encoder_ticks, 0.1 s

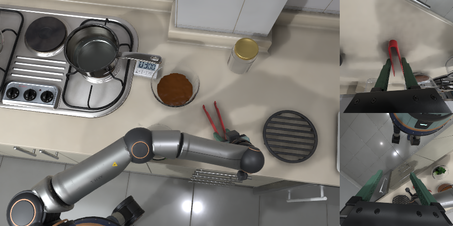R joints 148 29 -106 95 -39 101 -116, 330 -116 285, 0 0 -100, 0 100 0, 80. L joints 100 -3 -115 49 -94 93 -61, 588 116 19, 19 49 -85, -94 35 -1, 29. Torso joints 296. Camera 305 39 976, 19 24 -95, 79 -62 0
3731,2380,847,3129,1600,3197,725,80,3185,2010,739,2602,982,3106,1355,29,296

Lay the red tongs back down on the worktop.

3731,2380,847,3129,1600,3197,725,80,3183,2009,738,2601,981,3104,1355,48,296
